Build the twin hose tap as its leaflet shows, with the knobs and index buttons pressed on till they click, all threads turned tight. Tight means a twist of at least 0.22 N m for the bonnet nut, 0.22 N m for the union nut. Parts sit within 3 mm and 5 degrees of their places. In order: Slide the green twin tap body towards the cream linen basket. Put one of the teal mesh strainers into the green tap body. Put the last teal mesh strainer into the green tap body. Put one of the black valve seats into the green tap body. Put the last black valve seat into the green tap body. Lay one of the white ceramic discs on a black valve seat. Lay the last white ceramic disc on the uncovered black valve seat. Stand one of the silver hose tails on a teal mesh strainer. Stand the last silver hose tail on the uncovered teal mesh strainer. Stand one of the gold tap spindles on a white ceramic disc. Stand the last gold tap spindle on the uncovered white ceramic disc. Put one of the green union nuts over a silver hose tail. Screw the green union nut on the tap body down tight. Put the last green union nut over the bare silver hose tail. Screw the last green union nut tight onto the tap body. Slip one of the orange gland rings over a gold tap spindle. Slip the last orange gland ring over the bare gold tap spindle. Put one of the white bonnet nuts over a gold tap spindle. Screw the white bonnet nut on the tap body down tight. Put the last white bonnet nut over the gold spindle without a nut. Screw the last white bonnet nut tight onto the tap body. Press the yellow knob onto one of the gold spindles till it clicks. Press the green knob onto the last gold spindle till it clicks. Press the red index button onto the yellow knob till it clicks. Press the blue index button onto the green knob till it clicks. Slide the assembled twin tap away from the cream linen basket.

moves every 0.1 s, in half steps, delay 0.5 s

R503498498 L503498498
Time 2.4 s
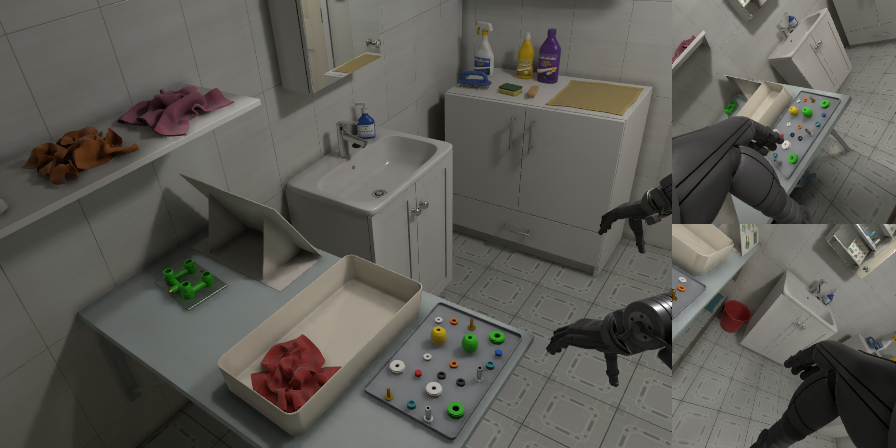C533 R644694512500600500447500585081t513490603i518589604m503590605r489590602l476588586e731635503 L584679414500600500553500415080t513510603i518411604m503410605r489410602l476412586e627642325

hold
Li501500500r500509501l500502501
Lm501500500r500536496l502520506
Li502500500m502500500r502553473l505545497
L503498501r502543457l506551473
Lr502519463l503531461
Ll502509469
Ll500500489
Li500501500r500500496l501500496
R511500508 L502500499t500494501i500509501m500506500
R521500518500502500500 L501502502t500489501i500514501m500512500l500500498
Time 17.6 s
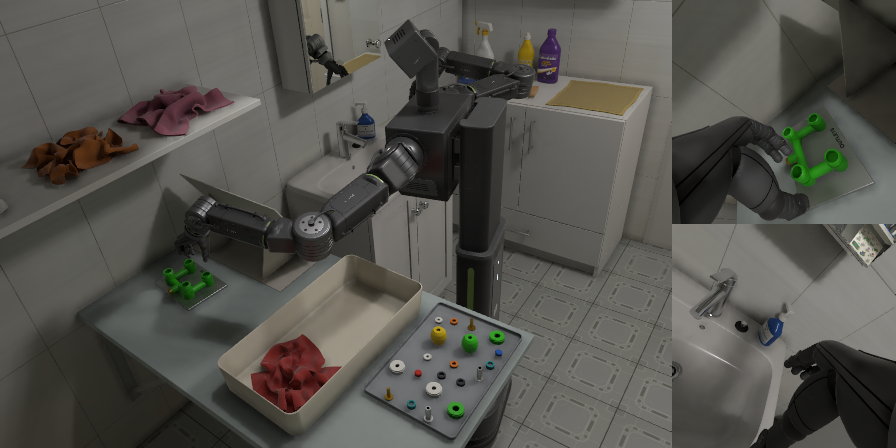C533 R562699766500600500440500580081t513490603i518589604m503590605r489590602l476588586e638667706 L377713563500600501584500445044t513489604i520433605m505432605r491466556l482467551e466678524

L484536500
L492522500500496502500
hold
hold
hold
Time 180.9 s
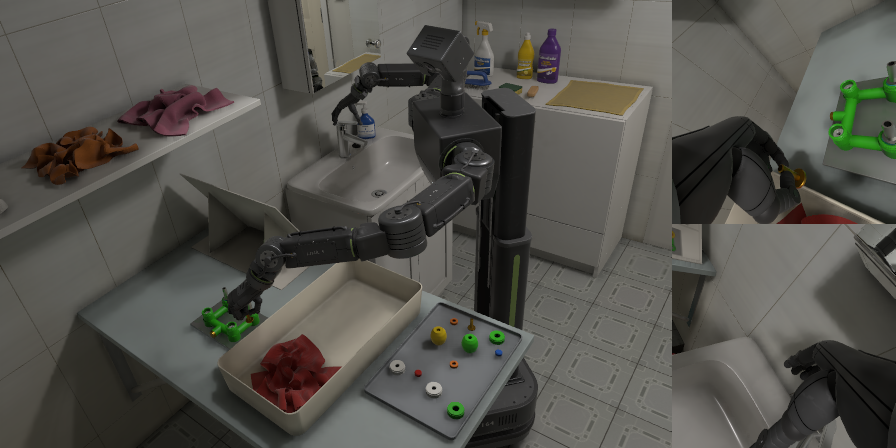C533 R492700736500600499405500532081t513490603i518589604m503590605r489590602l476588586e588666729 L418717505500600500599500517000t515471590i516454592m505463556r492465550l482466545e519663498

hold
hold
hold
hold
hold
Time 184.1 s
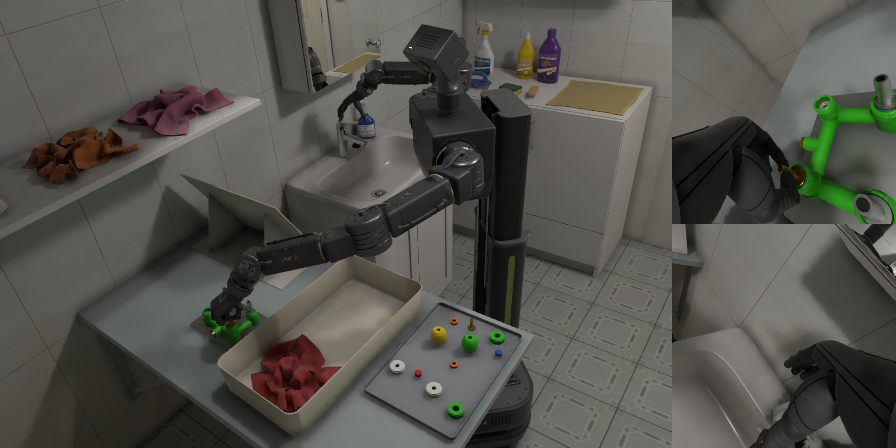C533 R495699740500600500406500535081t513490603i518589604m503590605r489590602l476588586e592666730 L404734517500600500598500521000t514471590i516454592m505463556r492465550l482466545e499672515

Lt500498499i500502499
Lt499500500i500501500
Lt500501500i500499500
Lt501502500i500498500
Lt501502500i500497500
Lt500503500i499497500
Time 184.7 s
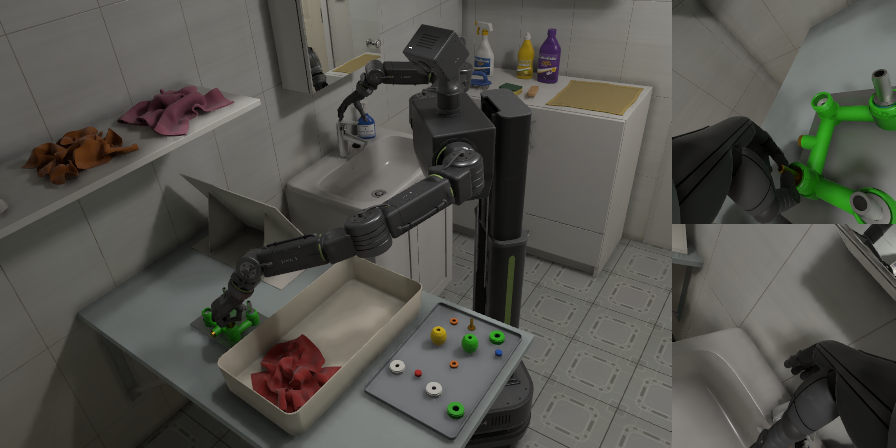C533 R495699740500600500406500535081t513490603i518589604m503590605r489590602l476588586e592666730 L404735517500600500598500521000t514471590i516454592m505463556r492465550l482466545e499673515

Lt500505500i499492499m500500502r500500502l500500501
Lt500503500m500500504r500501503
Lm500500505r500502503
Li500499500r500501503l500500501
L501494498m500500502l500500501
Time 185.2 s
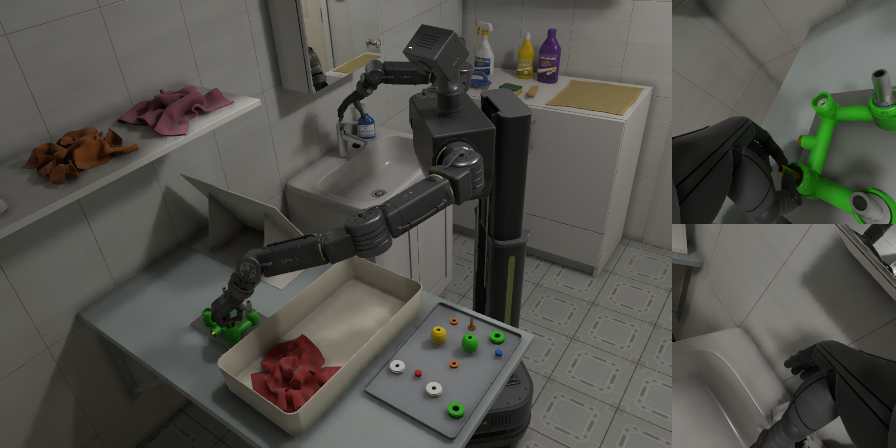C533 R495699740500600500406500535081t513490603i518589604m503590605r489590602l476588586e592666730 L404735517500600500598500521003t515473591i515451592m505463556r492465550l482466545e499673515

L501482498l500500501
L508470498m500500501r500500501l500500501
L519460496l500500501
L536454493500498500500l500501503e531462458
L554452491e543458444
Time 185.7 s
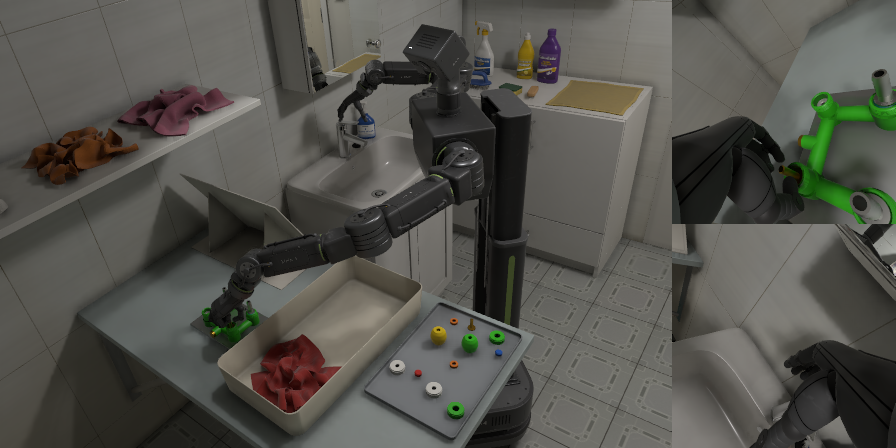C533 R495699740500600500406500535081t513490603i518589604m503590605r489590602l476588586e592666730 L404735517500600500598500521010t515477591i515444591m505464561r492467554l482466547e499673515

L574452487500496500500e559458434
L591454484501496498500e573462428
L602458482501496498500
L606464482501496498500
L598480484501496498500
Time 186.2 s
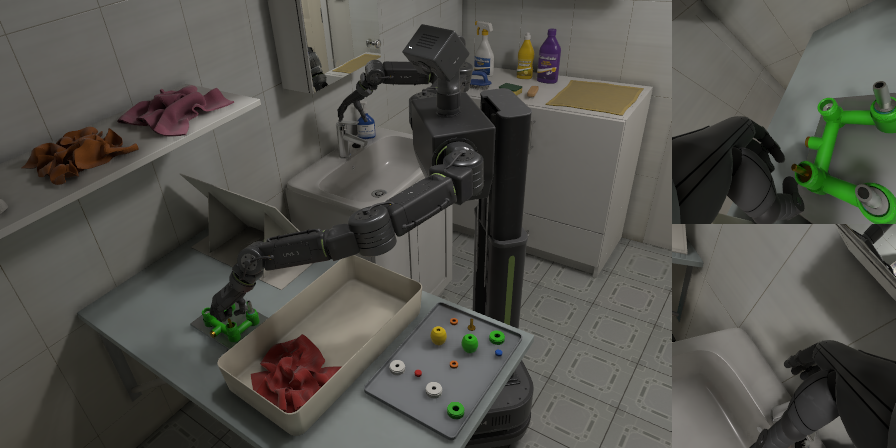C533 R495699740500600500406500535081t513490603i518589604m503590605r489590602l476588586e592666730 L407728516499600500598501522010t515477591i515445591m505464562r492467555l482467549e502669511

L578502488
L552514491
L528514495
hold
hold
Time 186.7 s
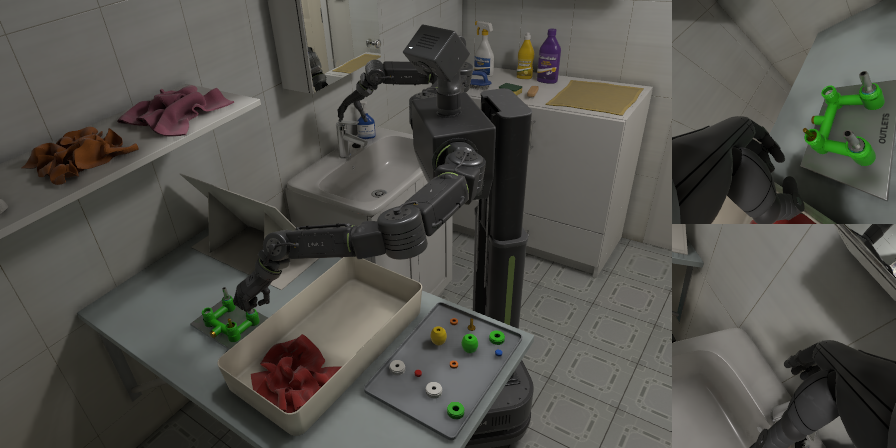C533 R496699740500600500406500535081t513490603i518589604m503590605r489590602l476588586e592666730 L426720513499600499597501525010t515477591i515445591m505464562r492467555l482467550e517662496

hold
hold
hold
B494498505
B483494515
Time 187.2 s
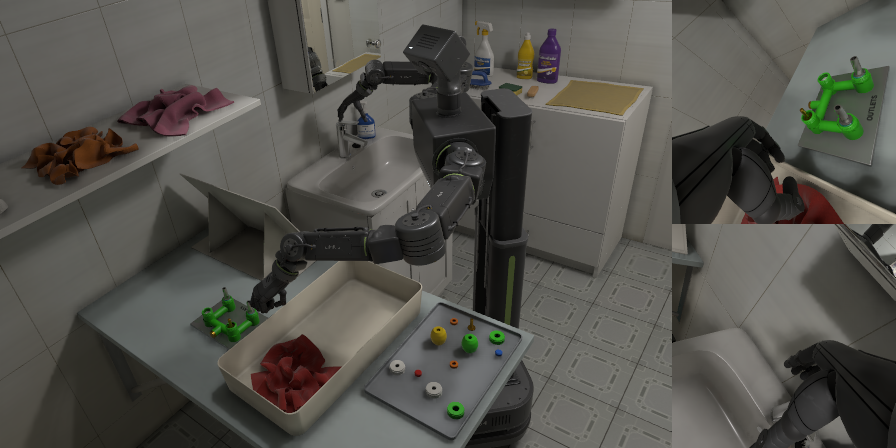C533 R495699740500600500406500535081t513490603i518589604m503590605r489590602l476588586e592666730 L434721511500600500597500525010t515477591i515445591m505464562r492467555l482467550e526662491

L506496502 B471490526
B460486535
B451483542
B445480548
B441478552
B440478554
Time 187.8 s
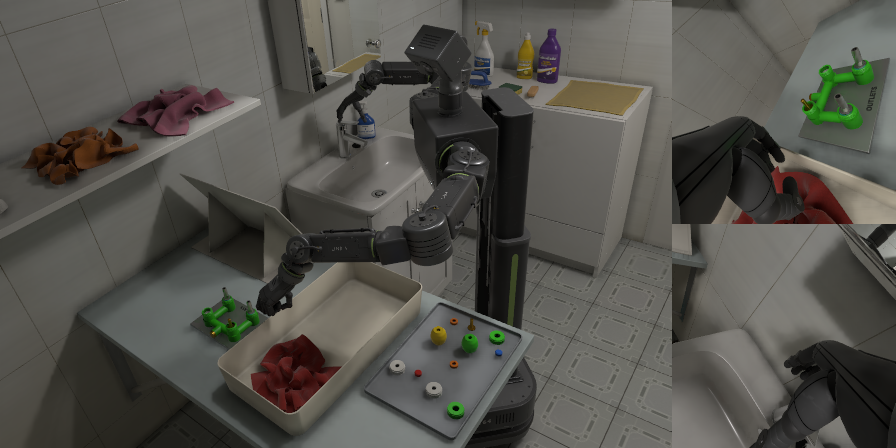C533 R495699739500600500405501533081t513490603i518589604m503590605r489590602l476588586e593666731 L440722509501600500596499528010t515477591i515445591m505464562r492467555l482467550e532662491

B441478553
B444479550
B449481545
B457485538
B467489529
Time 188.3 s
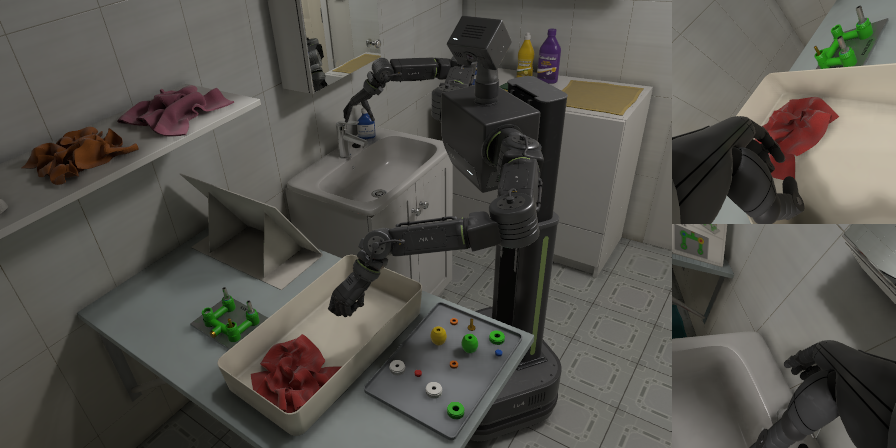C533 R502699738500600500401500516081t513490603i518589604m503590605r489590602l476588586e598666745 L488721502500600500590500544010t515477591i515445591m505464562r492467555l482467550e577662498

B478493519
B490497508
hold
hold
hold
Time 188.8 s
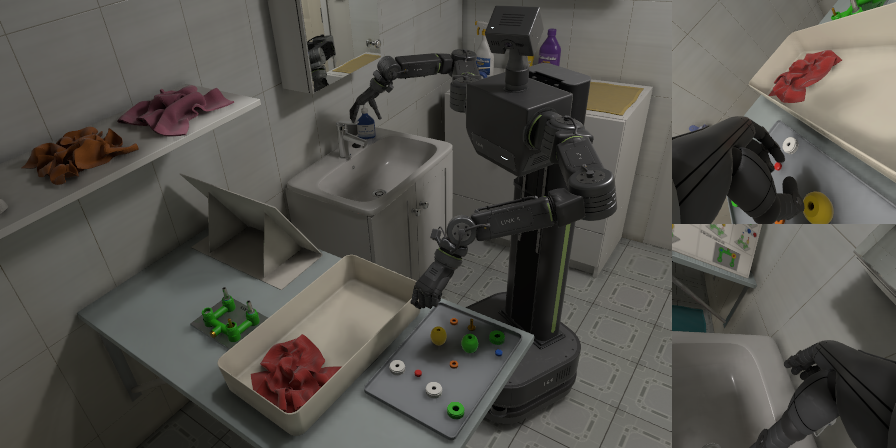C533 R508699738500600499400500499081t513490603i518589604m503590605r489590602l476588586e601666761 L533721502500600500581500558010t515477591i515445591m505464562r492467555l482467550e623662514

hold
hold
hold
hold
hold
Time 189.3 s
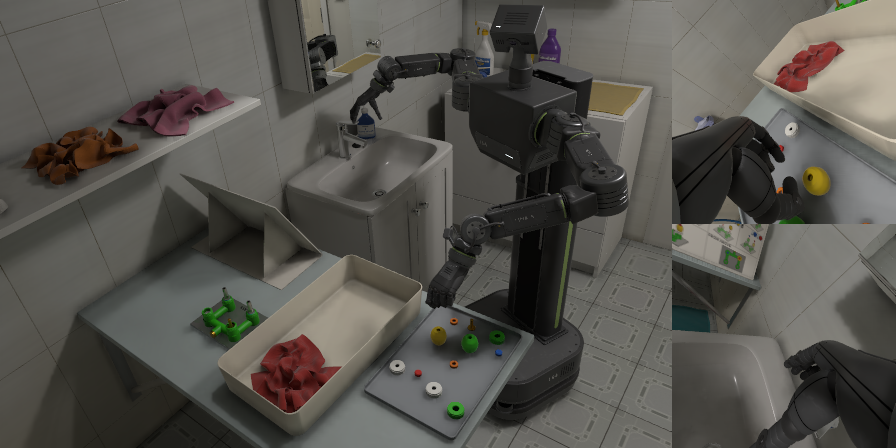C533 R508699737500600500400500497081t513490603i518589604m503590605r489590602l476588586e602666765 L538722502500600500580500560010t515477591i515445591m505464562r492467555l482467550e632662518

L515510504
L532520508500498500500
L551536512
L563546516500498500500
L569554517500496500500
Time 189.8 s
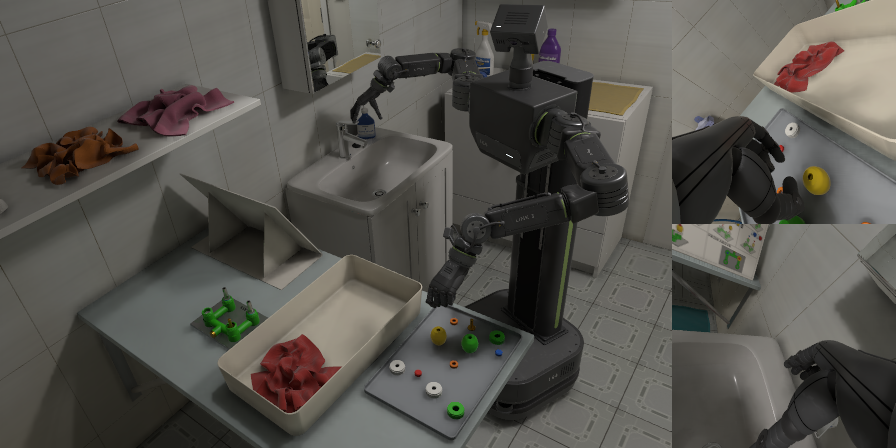C533 R509699737500600500400500497081t513490603i518589604m503590605r489590602l476588586e602666765 L539721502500600500580500560010t515477591i515445591m505464562r492467555l482467550e632662518

L566556516
L558552515
L547548512502498499500
L534540508
L521534506
